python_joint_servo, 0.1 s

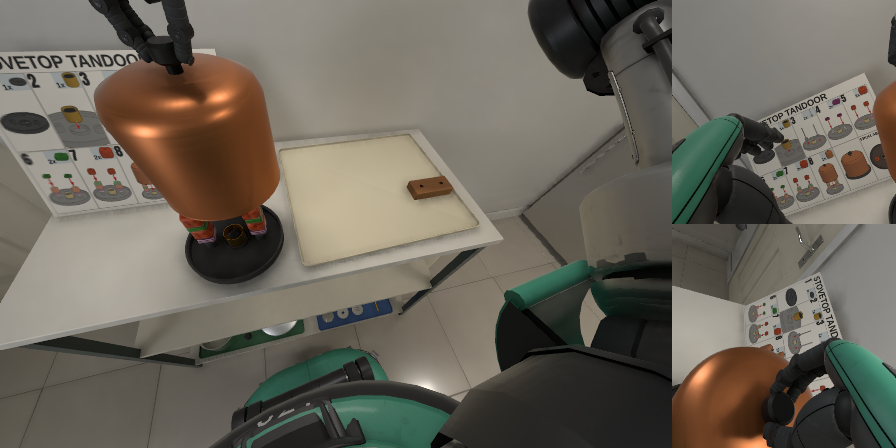R joints 120 29 -76 95 99 -76 19, 476 38 351, -1 0 -100, 60 80 -1, 23, tips 15 26 124, 24 65 126, 6 64 125, -10 43 56, -22 42 51. L joints 105 104 -52 139 96 -65 45, 397 272 365, 34 -25 -91, -94 0 -35, 96, tips 15 12 123, 21 -106 124, 4 -106 125, -13 -107 122, -28 -104 102. Torso joints 207. Base. Camera 148 -28 444, 53 -24 -81, -34 -94 6
right.servo_j([2.091, 0.500, -1.328, 1.664, 1.733, -1.328, 0.332])
right.gripper.move(0.023)
right.move_thumb(0.015, 0.026, 0.124)
right.move_index(0.024, 0.065, 0.126)
right.move_middle(0.006, 0.064, 0.125)
right.move_ring(-0.010, 0.043, 0.056)
right.move_little(-0.022, 0.042, 0.051)
left.servo_j([1.837, 1.811, -0.915, 2.423, 1.676, -1.137, 0.785])
left.gripper.move(0.096)
left.move_thumb(0.015, 0.012, 0.123)
left.move_index(0.021, -0.106, 0.124)
left.move_middle(0.004, -0.106, 0.125)
left.move_ring(-0.013, -0.107, 0.122)
left.move_little(-0.028, -0.104, 0.102)
torso.move(0.207)
base.move(0.000, 0.000, 0.000)

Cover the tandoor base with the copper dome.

right.servo_j([2.097, 0.435, -1.348, 1.624, 1.710, -1.300, 0.357])
right.gripper.move(0.009)
right.move_thumb(0.017, 0.052, 0.115)
right.move_index(0.022, 0.050, 0.121)
right.move_middle(0.006, 0.054, 0.120)
right.move_ring(-0.010, 0.042, 0.056)
left.servo_j([1.837, 1.811, -0.915, 2.427, 1.676, -1.138, 0.788])
